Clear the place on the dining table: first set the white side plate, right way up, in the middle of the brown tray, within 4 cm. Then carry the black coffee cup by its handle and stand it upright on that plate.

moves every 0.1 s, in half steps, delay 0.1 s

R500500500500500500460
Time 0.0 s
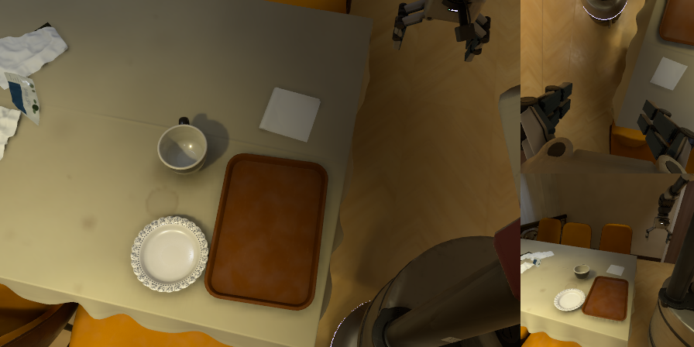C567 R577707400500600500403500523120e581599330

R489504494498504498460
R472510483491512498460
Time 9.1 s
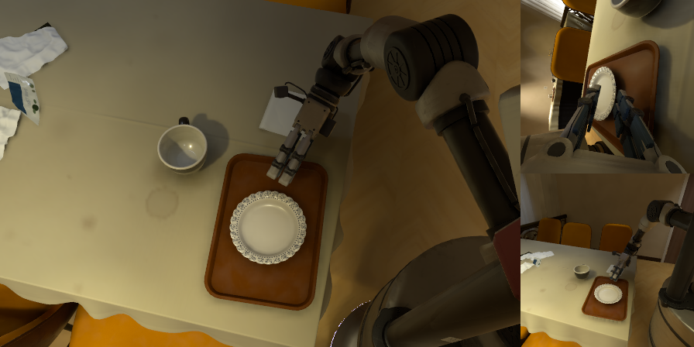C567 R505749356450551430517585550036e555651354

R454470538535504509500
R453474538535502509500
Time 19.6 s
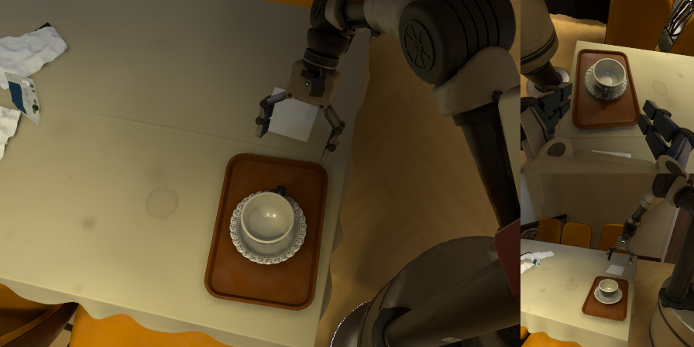C567 R511726359472571436408499540120e553626345

R500490500
hold
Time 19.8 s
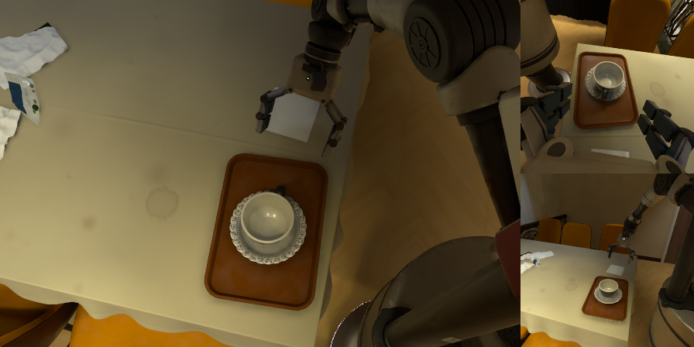C567 R511724359472571436408499540120e554624344

hold
hold
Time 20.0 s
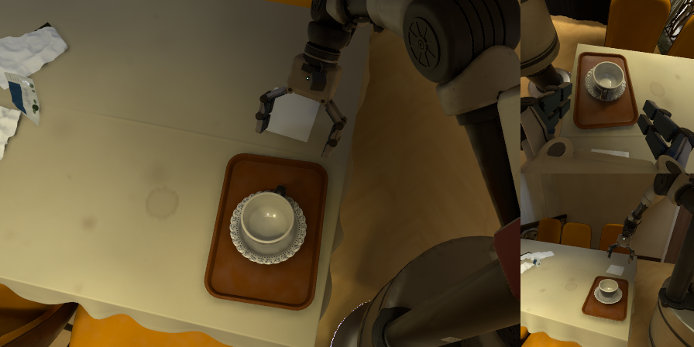C567 R511724359472571435408500539120e554624344

hold
hold
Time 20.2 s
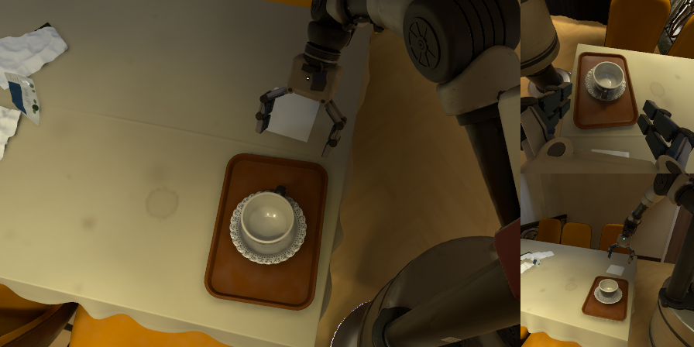C567 R511724359472571435408500539120e554624344

hold
hold
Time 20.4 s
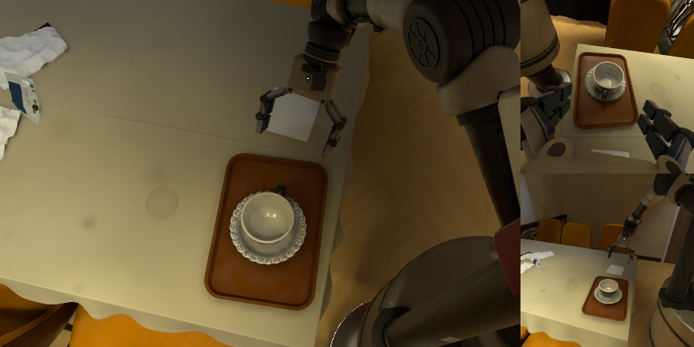C567 R511724359472571435408500539120e554624344

hold
hold
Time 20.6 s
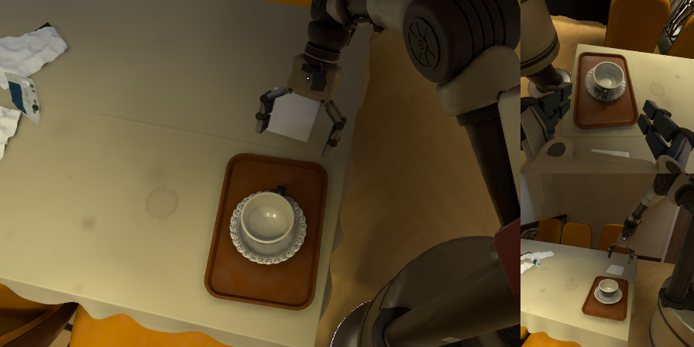C567 R511724359472571435408500539120e554624344

done
